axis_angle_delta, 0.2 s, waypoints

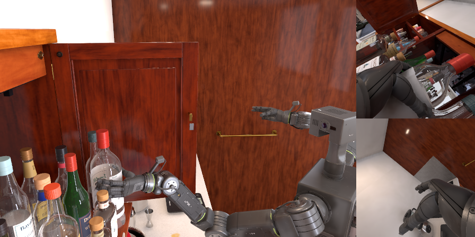R 436 -166 1513, 62 78 6, 78 -62 -2, 81, tips 13 -11 103, 20 89 104, 5 90 105, -9 34 56, -18 32 51. L 546 618 1463, 83 46 31, 49 -87 0, 81, tips 13 13 102, 18 -90 103, 3 -89 105, -10 -88 102, -23 -97 78. Camera -124 1041 1888, 63 -71 -31, -75 -67 0

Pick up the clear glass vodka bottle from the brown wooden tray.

right position: 0.0 -0.2 0.0; thumb: 0.0 0.0 0.0; index: 0.0 0.0 0.0; middle: 0.0 0.0 0.0; ring: 0.0 0.0 0.0; little: 0.1 0.1 0.1
left position: 0.0 -0.2 0.1; rotation: -0.71 -0.69 0.13 0.1; gripper: 7.2; thumb: 0.1 -4.1 0.3; index: -0.1 2.0 0.4; middle: 0.0 1.0 0.1; ring: 0.0 0.6 0.1; little: 0.0 0.1 0.1
